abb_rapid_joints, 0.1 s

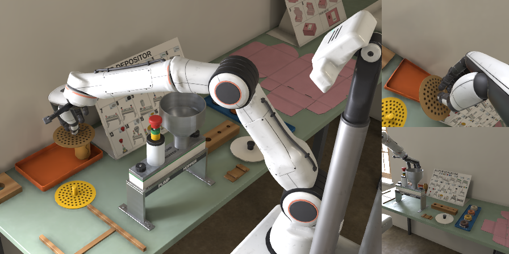R joints -19 31 81 -61 52 44, 790 126 213, 6 -23 -97, 96 -24 12, 4, tips 22 53 176, 30 77 177, 6 80 178, -18 74 173, -39 76 155. Torso joints 494. Base. Camera -334 1040 1276, 48 -65 -60, -79 -61 3
MoveAbsJ [-18.8,30.6,80.7,-60.9,51.7,43.6], vmax, fine, tool0;
g_MoveTo 4.4;
Set_thumb [22.0,52.6,176.0];
Set_index [29.8,77.0,177.5];
Set_middle [5.6,79.7,178.3];
Set_ring [-17.7,73.5,172.9];
Set_little [-39.2,76.1,155.1];
Set_torso [494.4];
Set_base [0.0,0.0,0.0];

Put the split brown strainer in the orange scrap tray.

MoveAbsJ [-19.3,38.3,74.7,-62.5,50.3,46.9], vmax, fine, tool0;
g_MoveTo 0.0;
Set_thumb [22.0,64.8,172.1];
Set_index [29.2,71.2,175.4];
Set_middle [6.1,74.3,175.7];
Set_ring [-17.7,74.3,172.9];
Set_little [-39.2,76.8,155.1];
Set_base [0.0,0.1,0.0];
